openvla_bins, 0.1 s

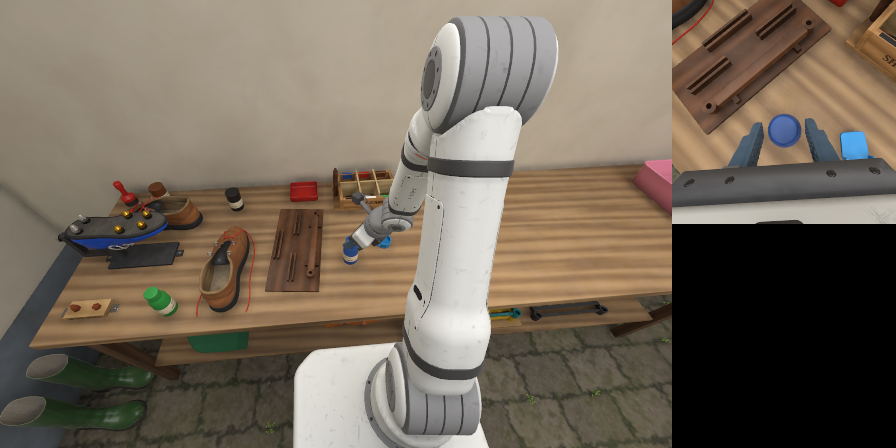R 50 45 807, -41 31 86, 61 -60 51, 49. Base. Head -5 50. Camera 761, 0 -64 -77

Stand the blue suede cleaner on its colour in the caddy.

128 128 129 128 128 128 114 128 128 128 128 128
